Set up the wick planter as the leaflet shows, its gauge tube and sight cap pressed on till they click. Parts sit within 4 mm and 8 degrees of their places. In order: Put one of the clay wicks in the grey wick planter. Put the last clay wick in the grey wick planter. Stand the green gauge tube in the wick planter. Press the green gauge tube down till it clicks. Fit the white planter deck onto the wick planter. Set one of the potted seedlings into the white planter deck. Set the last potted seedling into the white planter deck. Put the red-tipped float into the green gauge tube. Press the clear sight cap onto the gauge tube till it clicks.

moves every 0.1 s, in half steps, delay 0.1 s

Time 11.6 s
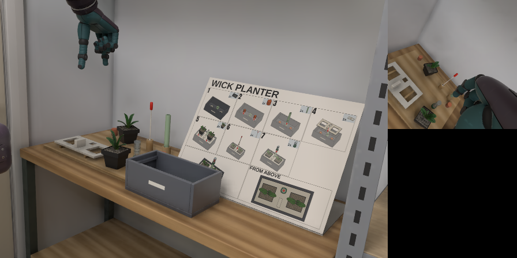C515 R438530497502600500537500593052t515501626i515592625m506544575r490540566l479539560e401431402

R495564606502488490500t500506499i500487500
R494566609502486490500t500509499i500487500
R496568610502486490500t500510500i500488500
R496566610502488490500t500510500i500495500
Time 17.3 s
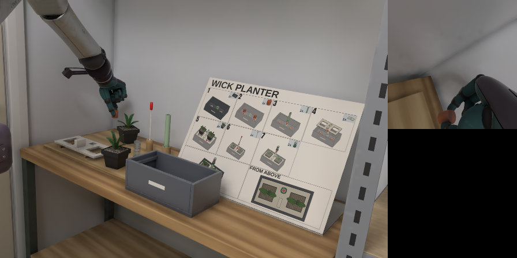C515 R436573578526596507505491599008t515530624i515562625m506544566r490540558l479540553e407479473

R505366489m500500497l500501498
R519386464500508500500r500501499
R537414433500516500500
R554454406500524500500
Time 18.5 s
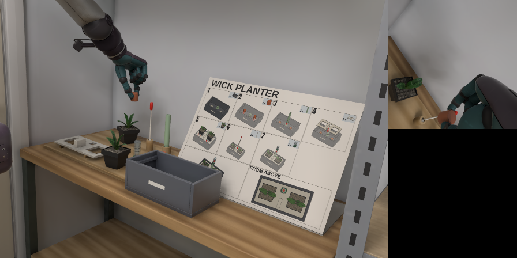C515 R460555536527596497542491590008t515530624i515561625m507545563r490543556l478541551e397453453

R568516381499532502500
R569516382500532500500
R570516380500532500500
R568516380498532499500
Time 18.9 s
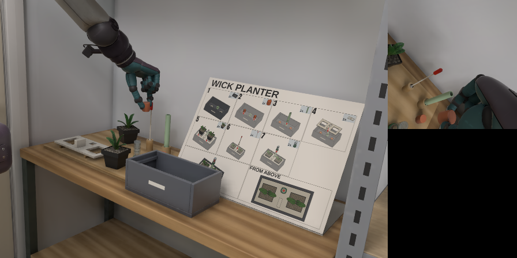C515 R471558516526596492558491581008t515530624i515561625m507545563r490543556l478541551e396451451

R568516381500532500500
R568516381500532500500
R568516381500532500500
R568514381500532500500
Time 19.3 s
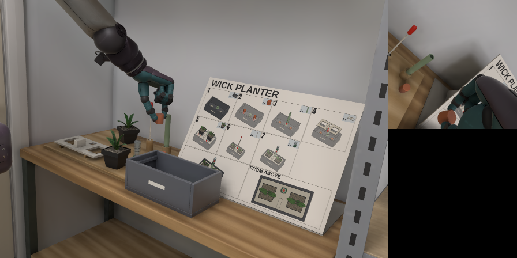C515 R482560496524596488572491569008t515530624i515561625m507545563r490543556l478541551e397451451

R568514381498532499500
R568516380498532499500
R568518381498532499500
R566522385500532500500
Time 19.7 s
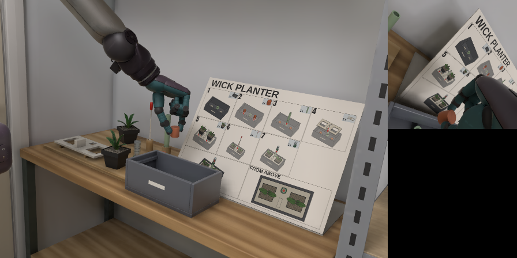C515 R494563477521596483583491554008t515530624i515561625m507545563r490543556l478541551e403451451

R560530393500530500500
R546544420500522500500
R527552451
R513544477
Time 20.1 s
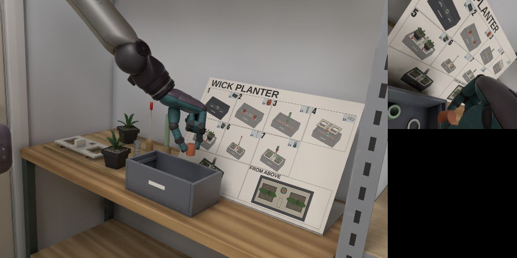C515 R502570462518596480590491542008t515530624i515561625m507545563r490543556l478541551e411455454

hold
hold
hold
hold
hold
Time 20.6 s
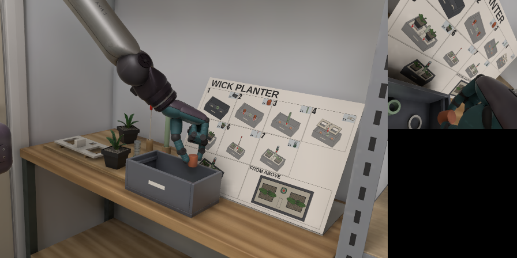C515 R503573461519596480590491542008t515530624i515561625m507545563r490543556l478541551e413457456

hold
R498500499
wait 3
R496520498
R496544498
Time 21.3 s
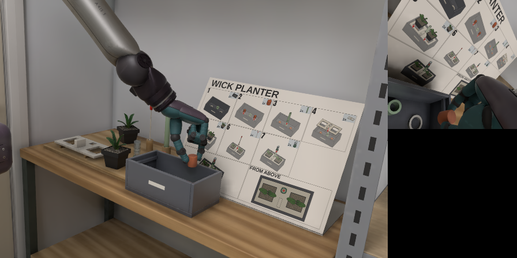C515 R502573461519596480590491542008t515530624i515561625m507545563r490543556l478541551e413458457

R496570500
R498582499
R498578499
R499564497t502514496
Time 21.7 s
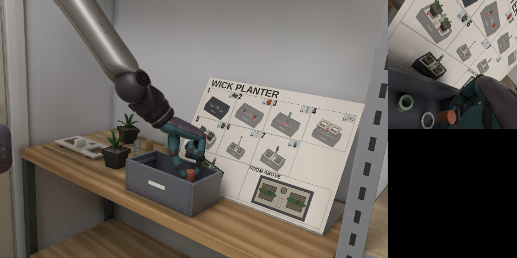C515 R502586462519596480590491542008t515530624i515561625m507545563r490543556l478541551e416468464

R499538497
R499518497
hold
hold
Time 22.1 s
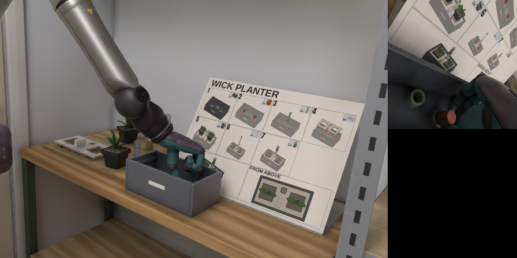C515 R502591461519596480590491542009t516530624i515561625m507545563r490543556l478541551e418472467

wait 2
R501500498
R503500499
R503504499502500501500
R501508498
R499512497
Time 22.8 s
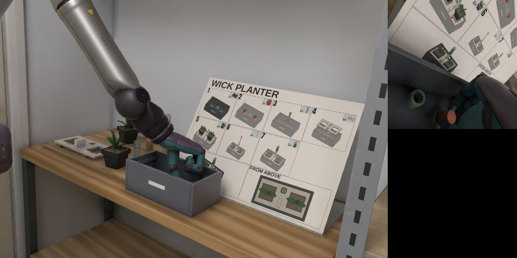C515 R502592462518596481590491542009t516530624i515561625m507545563r490543556l478541551e418472467

R498514499
R500514500
R500512500
hold
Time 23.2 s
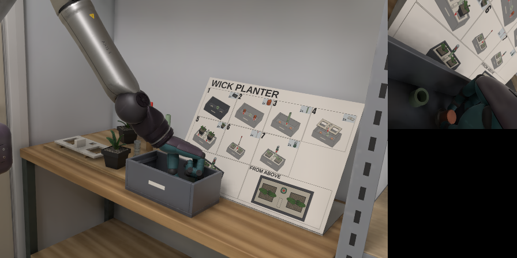C515 R502594462518596481590491542008t516530624i515561625m507545563r490543556l478541551e419474468

hold
R499498497
hold
hold
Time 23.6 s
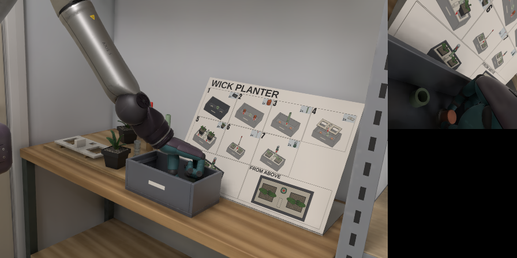C515 R502594462518596481590491542008t515530624i515561625m507545563r490543556l478541551e419474468

hold
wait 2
Rt501509498i501491498
Rt500502500i500498500
Rt500498500i500501500
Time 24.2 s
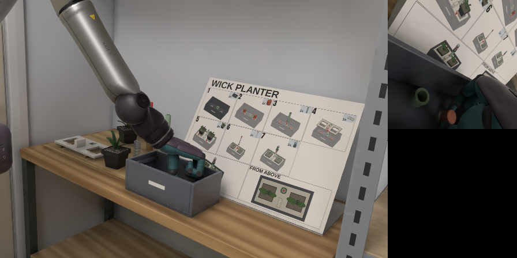C515 R502594462518596481590491542009t515530624i515562626m507545563r490543556l478541551e419474468

Rt500496500i500503500
R499500497t500494500i500507500m500500501r500500501l500500501
Rt500495500i500507499m500499505r500500503l500499503
Ri500504500m500499504r500499503
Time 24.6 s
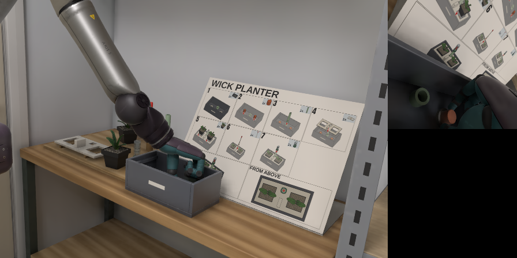C515 R502594462518596481590491542017t515525624i515568626m507545563r490543556l478541551e419474468

Rt500499500m500498508r500498506l501498505
Rm500500506r500499504l500499504
Rm500500505r500500504
Rr500500502l500500502
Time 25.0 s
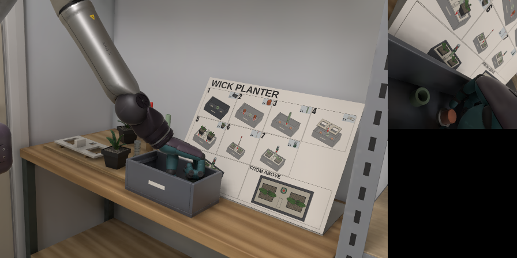C515 R502594462518596481590491542019t515523624i515570626m507543572r490541562l478539557e419474468

Rm500500502r500500502
R501492498r500500502l501500502
R501470498
R500442500502500501500r500499501
R498410504504500502500
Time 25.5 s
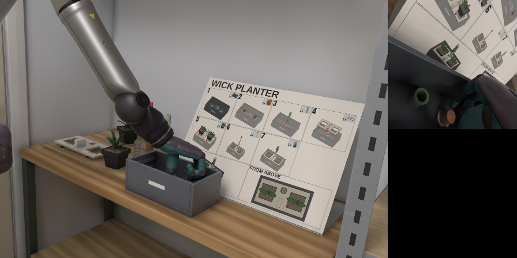C515 R502592462518596481590491542019t515523624i515570626m507543574r490541565l479539559e418471466

R494392513507498503500
R485390537509498504500
R476404566513496506500
R467434597514496508500
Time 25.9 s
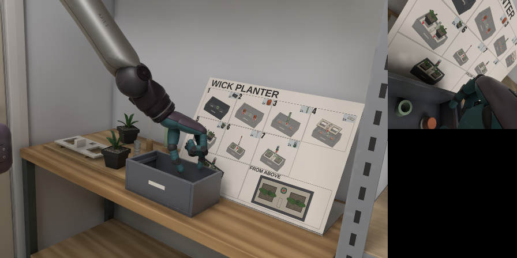C515 R501575465517597485590491542019t515523624i515570626m507543574r490540566l479539559e413456455

R463460615516496509500
R458480624516496509500
R457488628516496508500
R456492629516496508500
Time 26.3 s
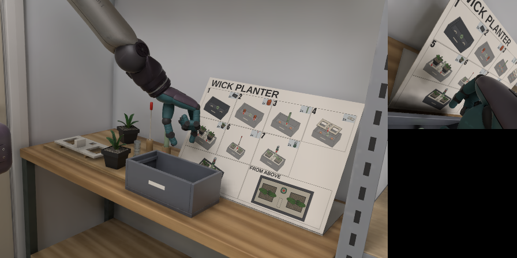C515 R495568485512599494590492544019t515523624i515570626m507543574r490540566l479539559e408454454

R457494628516496508500
R457494628516498508500
R458502624516498508500
R460520616516496508500
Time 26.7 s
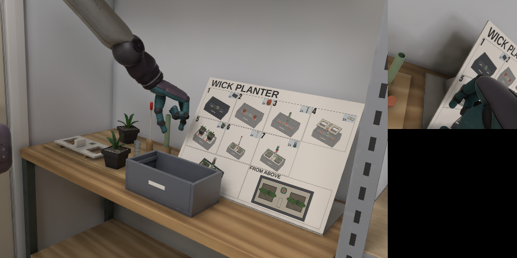C515 R487567507508600503589492544019t515523624i515570626m507543574r490540566l479539559e404458459

R467544595515496507500
R478564562511496505500
R489564533507498503500
R498546510
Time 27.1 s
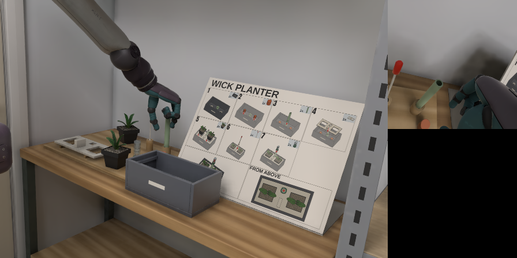C515 R482575523504599510589492546019t515523624i515570626m507543574r490540566l479539559e405466465

hold
hold
R499500497
hold
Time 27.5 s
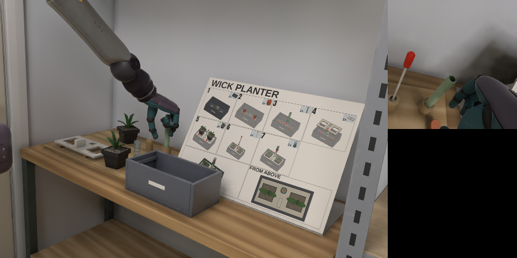C515 R481579524504599511589492546019t515523624i515570626m507543574r490540566l479539559e406468466

hold
R501514498
R501534498502500501500
R501554498
R501564498
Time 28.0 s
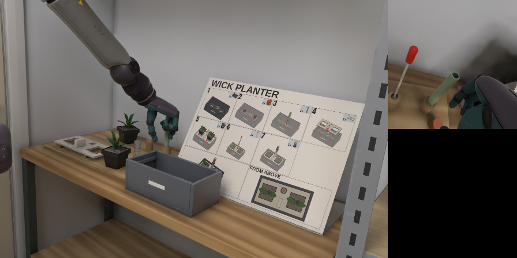C515 R481584524503599512589492546019t515523624i515570626m507543574r490540566l479539559e407470468

R501560498
R501552498
R501534498
hold
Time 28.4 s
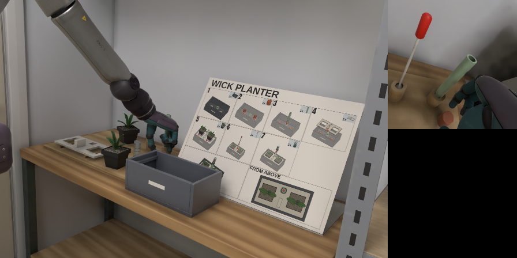C515 R482593524503599512589492546019t515523624i515570626m507543574r490540566l479539559e409477472

hold
hold
Rt500502500i500496500
Rt500505500i500494500
Rt500505500i500493500
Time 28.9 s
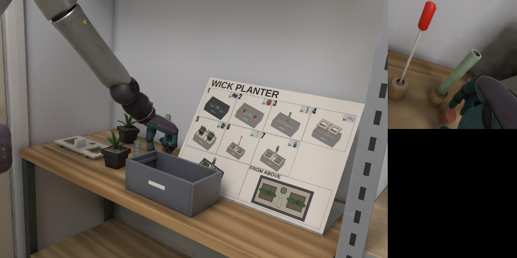C515 R482594524503599512589492546017t515524624i515568626m507543574r490540566l479539559e409478472

Rt500504500i500493500
Rt500504500i501493500
Rt500502500i500497499
Rt500505499i501494498
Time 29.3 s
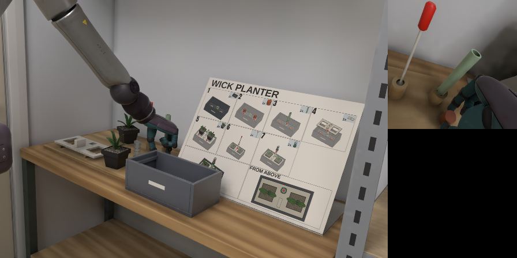C515 R482594524503599512589492546010t515528625i516562626m507544574r490540566l479539559e409477472

Rt501510497i502489496m500500497r500500497l500500498
Rt501515495i502485495
R502484496m500500497r500500497l501500497
R500464496t501515496i502485495m500500497r500500497
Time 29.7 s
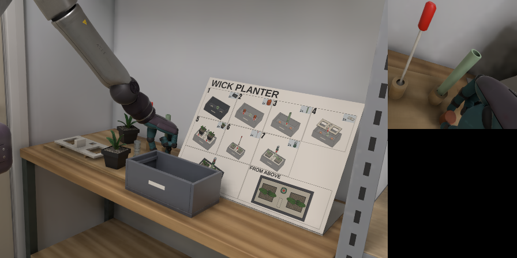C515 R482594524503599512589492546008t515529624i515560625m507544572r490540563l479539557e409477472

R501438489500504500500m500500497l501501498
R499418478m500500497r500500497l500500498
R499414453499508502500
R499418425498512504500m500500497r500500497l500500498
